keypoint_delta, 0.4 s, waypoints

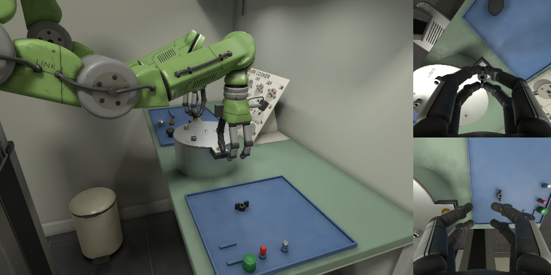R 69 312 608, -1 100 0, 31 0 -95, 32, tips 18 -24 146, 18 24 146, -18 23 147, -18 -24 146. L -47 312 942, 0 100 0, 47 0 88, 3, tips 18 10 146, 18 -8 147, -18 -9 147, -18 10 146. Base. Camera 465, 0 41 91, 100 1 0

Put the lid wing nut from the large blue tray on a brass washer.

R519572450500500503503499495i500500500m500500500r500500500 L501498500507501514491501484t500510501i500488500m500488500r500510500 B500500500
